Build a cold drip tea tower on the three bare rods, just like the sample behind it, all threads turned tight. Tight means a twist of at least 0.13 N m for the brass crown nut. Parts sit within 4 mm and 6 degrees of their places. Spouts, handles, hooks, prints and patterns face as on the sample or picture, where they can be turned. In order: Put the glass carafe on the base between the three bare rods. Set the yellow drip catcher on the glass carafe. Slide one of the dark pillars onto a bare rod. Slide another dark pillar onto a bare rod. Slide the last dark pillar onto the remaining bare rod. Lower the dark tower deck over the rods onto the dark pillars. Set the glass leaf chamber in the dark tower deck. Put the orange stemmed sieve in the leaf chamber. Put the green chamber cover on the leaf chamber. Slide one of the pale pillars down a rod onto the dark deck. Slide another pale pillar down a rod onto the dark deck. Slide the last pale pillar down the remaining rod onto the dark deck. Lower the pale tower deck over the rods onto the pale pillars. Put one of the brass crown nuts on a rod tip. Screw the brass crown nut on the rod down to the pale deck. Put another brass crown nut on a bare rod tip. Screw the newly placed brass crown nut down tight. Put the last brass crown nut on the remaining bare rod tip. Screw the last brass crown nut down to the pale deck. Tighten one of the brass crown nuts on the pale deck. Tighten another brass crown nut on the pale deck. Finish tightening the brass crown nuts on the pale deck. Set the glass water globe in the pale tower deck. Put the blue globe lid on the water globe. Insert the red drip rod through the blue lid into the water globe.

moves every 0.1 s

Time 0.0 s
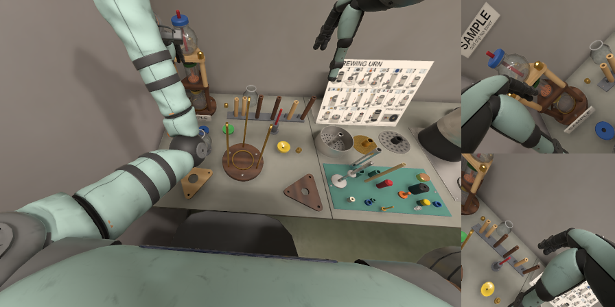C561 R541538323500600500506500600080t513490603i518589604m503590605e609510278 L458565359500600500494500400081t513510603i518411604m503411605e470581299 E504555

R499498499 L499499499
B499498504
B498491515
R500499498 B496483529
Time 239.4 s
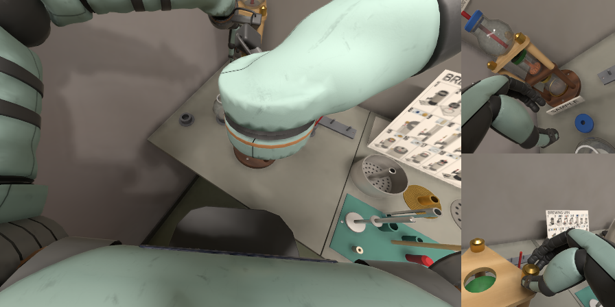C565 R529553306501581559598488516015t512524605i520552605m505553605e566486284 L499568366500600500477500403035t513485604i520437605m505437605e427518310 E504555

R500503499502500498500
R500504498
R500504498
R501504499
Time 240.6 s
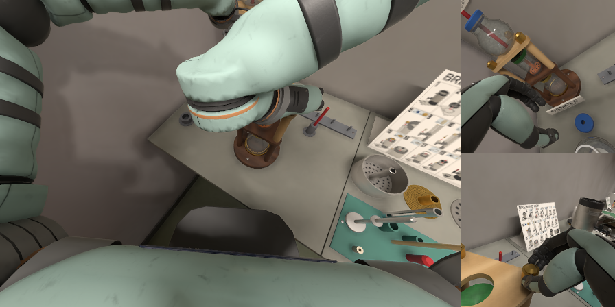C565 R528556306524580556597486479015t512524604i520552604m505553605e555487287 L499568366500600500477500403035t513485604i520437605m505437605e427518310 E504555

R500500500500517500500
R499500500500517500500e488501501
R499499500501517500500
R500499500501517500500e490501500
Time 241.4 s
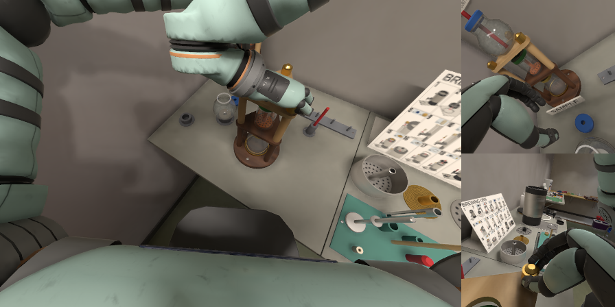C565 R528557307549580536573485433015t512524604i520552604m505553605e547489288 L499568366500600500477500403035t513485604i520437605m505437605e427518310 E504555

R500499500501515500500e493502501
R500499500501509501500
R501499499500503501500
R501499499
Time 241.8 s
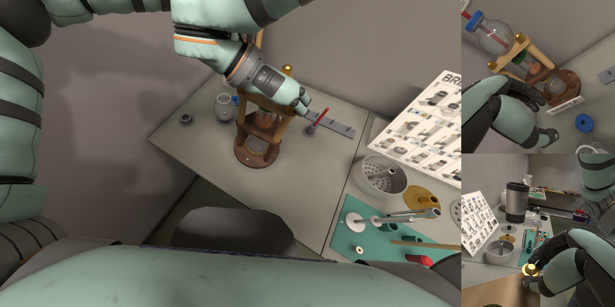C565 R528557307553580528562486423015t512524604i519552604m505553605e545490288 L499568366500600500477500403035t513485604i520437605m505437605e427518310 E504555

hold
Rt501510497i500499500m500493497
Rt500503499m500497499
Rt500499500i500501500m500501500
Rt500499500i500501500m500501500
Rt500498500i500502500m500502500
Rt500498500i500503500m500502500
Rt500494500i500508501m500506500
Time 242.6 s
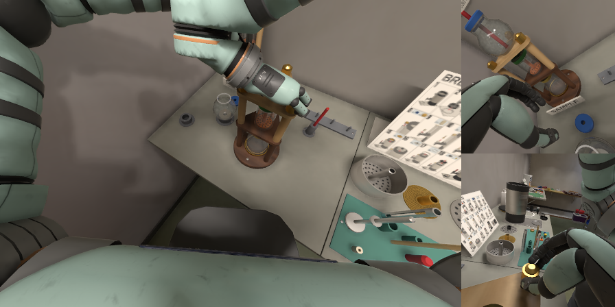C565 R528557307553580528562486423020t512522604i520553604m506556605e545490288 L499568366500600500477500403035t513485604i520437605m505437605e427518310 E504555

Rt500489500i500516501m500513500
Ri500517501m500512500
Ri500509500m500508500
Ri500502500m500502500
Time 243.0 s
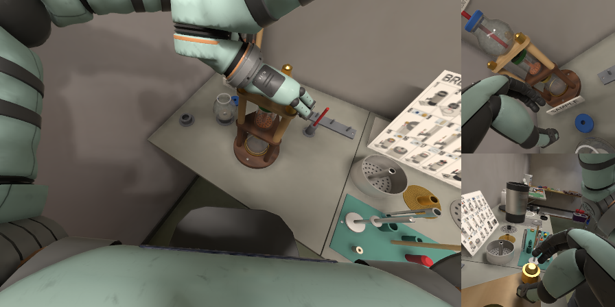C565 R528557307553580528562486423044t512512604i520570605m506568605e545490288 L499568366500600500477500403035t513485604i520437605m505437605e427518310 E504555

hold
Rt501499500
R501499499498500504500
R502498499496500508500
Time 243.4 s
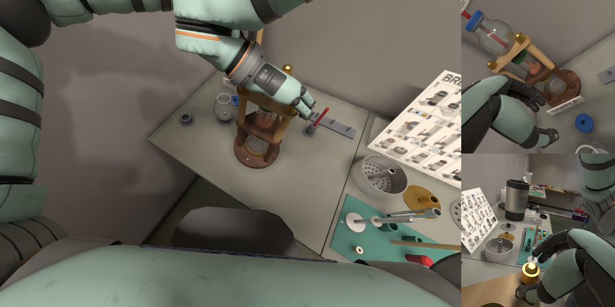C565 R528557307551581527563486423045t513511604i520568605m506568605e547490288 L499568366500600500477500403035t513485604i520437605m505437605e427518310 E504555

R503498500494500512500
R504498500492500515500
R504498500492500515500
R503498500492500515500
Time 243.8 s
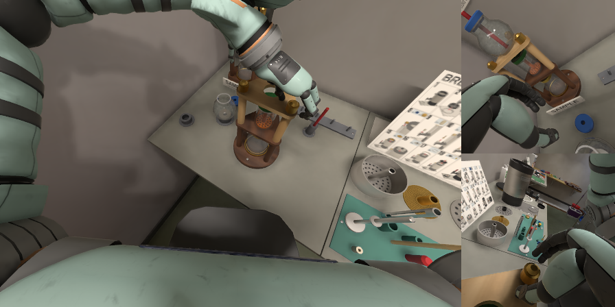C565 R528557307530594516565492425045t513511604i520568605m506568605e557491290 L499568366500600500477500403035t513485604i520437605m505437605e427518310 E504555

R502498500492500515500
R503498500492500515500
R503498500492500515500
R503500500492500514500
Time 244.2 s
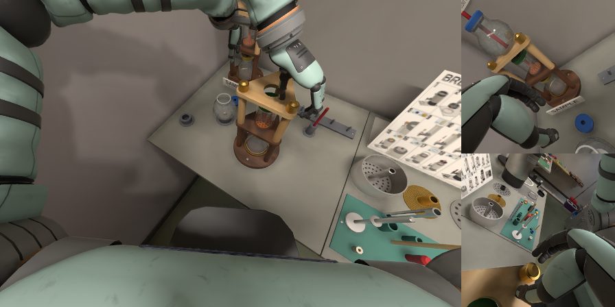C565 R529557307508600504567498425045t513511604i520568605m506568605e568493290 L499568366500600500477500403035t513485604i520437605m505437605e427518310 E504555

R502502500495500510500
R501504499498500506500
R500503498
hold
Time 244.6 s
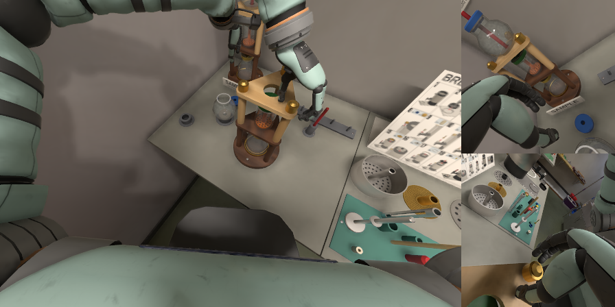C565 R529559307500600500567500426045t513511604i520568605m506568605e573496291 L499568366500600500477500403035t513485604i520437605m505437605e427518310 E504555

hold
R504497493
R510496489
R513497493
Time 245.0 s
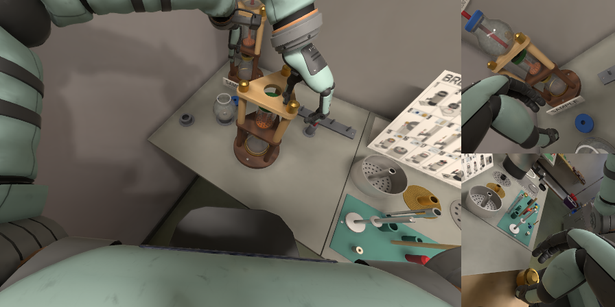C565 R532558305500600501567501426047t513509604i520568605m506568605e576496290 L499568366500600500477500403035t513485604i520437605m505437605e427518310 E504555

R514498499499499500500
R513498497499498500500t500503500
R511499492500497500500t500505500
R507499487t499506500
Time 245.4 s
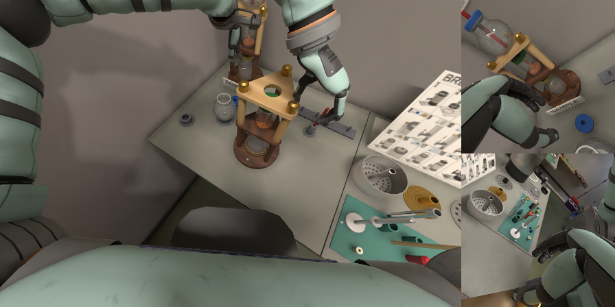C565 R536558304500600500569500427049t515506604i520568605m506568605e580495287 L499568366500600500477500403035t513485604i520437605m505437605e427518309 E504555

R502498485500498499500t498507500
R496498486t495506500
R490499489500498500500t493503500
R486499495500497500500t493500500
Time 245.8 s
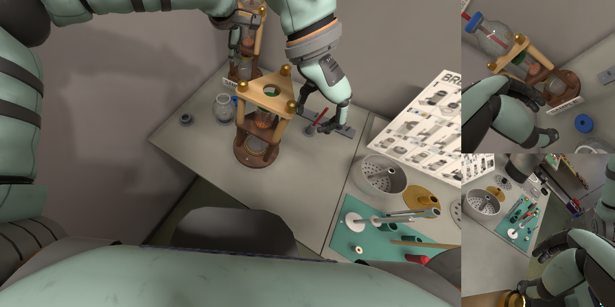C565 R535558299500600500570500429039t514516604i520568605m506568605e580495287 L499568366500600500477500403035t513485604i520437605m505437605e426518310 E504555

R485499501500497500500t495496500
R488500508500498500500t497494500
R493500512500498500500t500493500
R499499512500498500500t502493500
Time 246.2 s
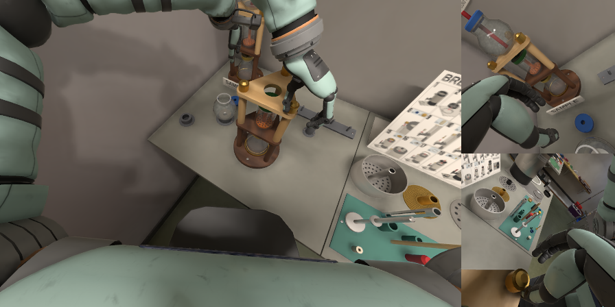C565 R531558303500600500573500432043t506513604i520568605m506568605e576495289 L499568366500600500477500403035t513485604i520437605m505437605e427518310 E504555

R505499511500498500500t505494500
R511499508500498500500t506497500
R514499503500498500500t507499500
R514499496500498500500t506502500
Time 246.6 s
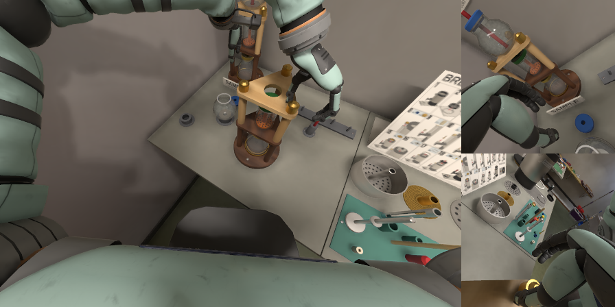C565 R535558306500600499575500434051t511505604i520568605m506568605e577494288 L499568366500600500477500403035t513485604i520437605m505437605e427518309 E504555

R512499491501498500500t504505501
R506499487501498500500t502506501
R501498485500498500500t499507501
R495498487499498500500t496506500
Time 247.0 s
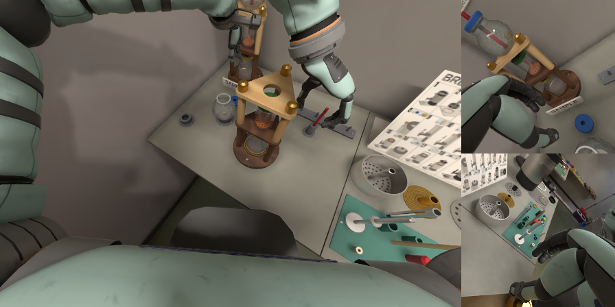C565 R537558301500600500577500436044t520511605i520568605m506568605e580493286 L499568366500600500477500403035t513485604i520437605m505437605e426518309 E504555

R489499490500498500500t493504500
R485499495500498500500t492500500
R484499502499498500500t493495500
R488500509500497500500t495492500
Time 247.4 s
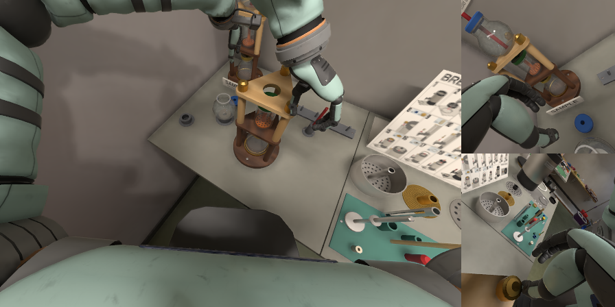C565 R532558301500600500579500439037t510518604i520568605m506568605e577494288 L499568367500600500477500403035t513485604i520437605m505437605e427518310 E504555

R493500513t498490500
R500499513500498500500t502491500
R506499512500498500500t505493500
R511499507500498500500t506497500
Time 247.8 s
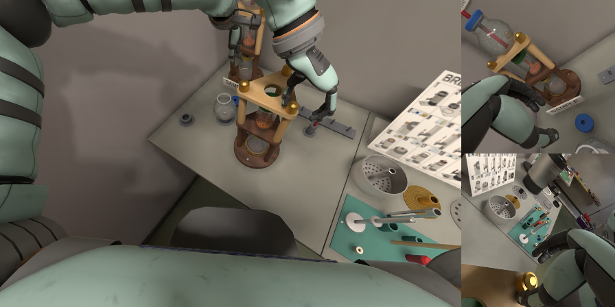C565 R533558305500600500581500441048t508507604i520568605m506568605e575493288 L499568366500600500477500403035t513485604i520437605m505437605e427518310 E504555

R514499501500498500500t506500501
R513499495501498500500t505503501
R511499490501498500500t503505501
R506499487500498499500t502509500
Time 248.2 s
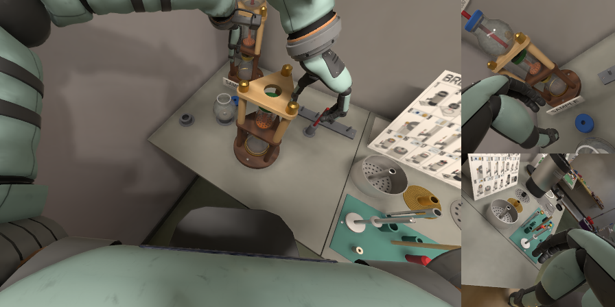C565 R538558304500600501583501444056t517500604i520568605m506568605e579492286 L499568366500600500477500403035t513485604i520437605m505437605e427518309 E504555

R501499485499498499500t499512500
R495499485499498500500t495516500
R491499487500498500500t493517500
R488499491500497500500t488518500
